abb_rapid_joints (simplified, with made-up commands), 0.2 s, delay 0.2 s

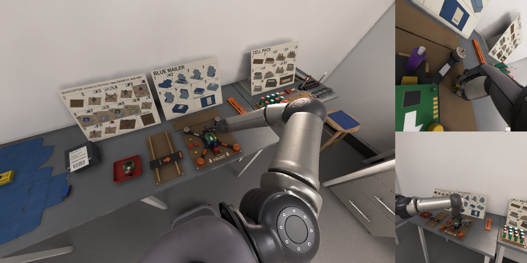R joints 106 58 32 103 -140 -53 119, 484 -333 12, 0 0 -100, 71 -70 0, 4, tips 13 31 104, 20 49 105, 5 47 105, -8 34 51. Torso joints 812. Base. Head -22 55. Camera 117 -29 664, 53 -21 -82, -38 -93 0
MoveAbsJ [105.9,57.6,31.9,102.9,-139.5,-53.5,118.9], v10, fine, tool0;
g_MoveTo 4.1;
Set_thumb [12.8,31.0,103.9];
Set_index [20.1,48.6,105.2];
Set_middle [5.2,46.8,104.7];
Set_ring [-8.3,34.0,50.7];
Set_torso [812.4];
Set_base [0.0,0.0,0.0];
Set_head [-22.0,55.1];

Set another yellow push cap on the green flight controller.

MoveAbsJ [107.7,58.4,31.6,104.0,-138.6,-54.1,117.7], v40, fine, tool0;
g_MoveTo 0.0;
Set_thumb [13.7,42.8,99.7];
Set_index [18.8,42.3,103.1];
Set_middle [4.8,42.4,102.0];
Set_ring [-8.3,35.0,48.1];
